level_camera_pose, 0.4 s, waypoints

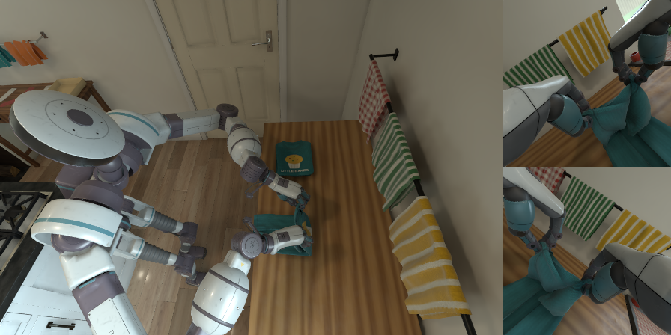R 75 935 312, 36 93 8, 91 -37 16, 0, tips 22 51 151, 30 70 155, 6 68 153. L 87 933 467, 36 92 -12, -87 38 31, 0, tips 23 -52 150, 30 -72 154, 6 -67 153. Base. Camera 1886, -10 81 58, 99 12 0
R519734328536593508591463516000t500500500i500500500m500500500 L522733367536592488413538531000t500500500i500500500m500500500 B500500500

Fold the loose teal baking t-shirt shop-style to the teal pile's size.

Rt501512496i499487495m500498499 L522734367536593488413538531000t501491497i500511496m500501499 B447496500
